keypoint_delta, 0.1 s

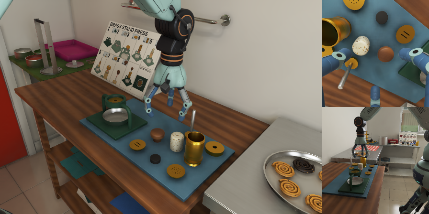R 35 362 609, -1 100 1, -76 -1 65, 83, tips 0 -50 146, 43 25 147, -43 25 147. Base. Camera 1312, 2 50 87, 100 -4 0

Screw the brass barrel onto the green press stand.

R538503471508499499496501497i500500500m500500500 B500500500
